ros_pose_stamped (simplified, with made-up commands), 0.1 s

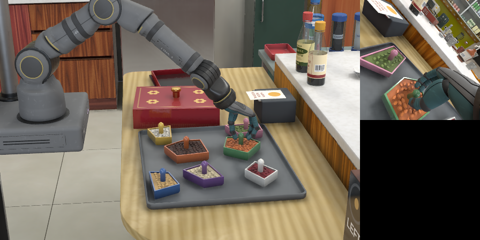R 621 -115 54, 0 0 -100, 100 3 0, 24, tips 13 21 105, 20 57 105, 5 57 105. Base. Camera 344 -1631 745, 6 92 -39, 100 -7 -1
pose: {position: {x: 0.6211, y: -0.1151, z: 0.0536}, orientation: {x: 0.698, y: 0.717, z: -0.001, w: 0.000}}
gripper: {position: 0.0236}
thumb: {thumb_x: 0.0130, thumb_y: 0.0207, thumb_z: 0.1046}
index: {index_x: 0.0198, index_y: 0.0570, index_z: 0.1052}
middle: {middle_x: 0.0052, middle_y: 0.0568, middle_z: 0.1052}
base: {forward: 0.0000, left: 0.0000, turn_left: 0.000}

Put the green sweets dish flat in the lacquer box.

pose: {position: {x: 0.6208, y: -0.1151, z: 0.0497}, orientation: {x: 0.697, y: 0.717, z: -0.001, w: 0.000}}
gripper: {position: 0.0155}
thumb: {thumb_x: 0.0130, thumb_y: 0.0252, thumb_z: 0.1046}
index: {index_x: 0.0198, index_y: 0.0531, index_z: 0.1052}
middle: {middle_x: 0.0052, middle_y: 0.0518, middle_z: 0.1052}
